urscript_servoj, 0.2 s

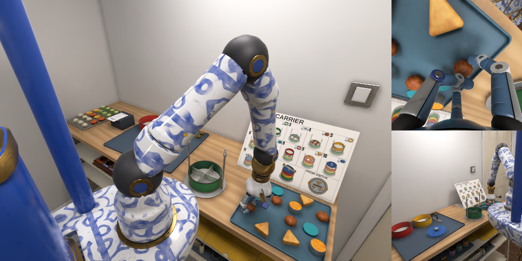R joints 20 41 6 121 -13 19 -110, 433 -98 27, 0 0 -100, -29 96 0, 42, tips 0 23 115, 28 16 147, -28 16 147. Torso joints 580. Base. Camera -55 -352 648, 54 68 -50, 78 -63 0
servoj([0.3487, 0.7093, 0.1086, 2.1055, -0.2217, 0.3373, -1.9197])
rq_move(179)
set_thumb([0.000, 0.023, 0.115])
set_index([0.028, 0.016, 0.147])
set_middle([-0.028, 0.016, 0.147])
set_torso([0.580])
set_base([0.000, 0.000, 0.0000])

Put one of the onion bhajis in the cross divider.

rq_move(193)
set_index([0.023, 0.013, 0.147])
set_middle([-0.023, 0.013, 0.147])
set_base([0.000, 0.000, 0.0001])
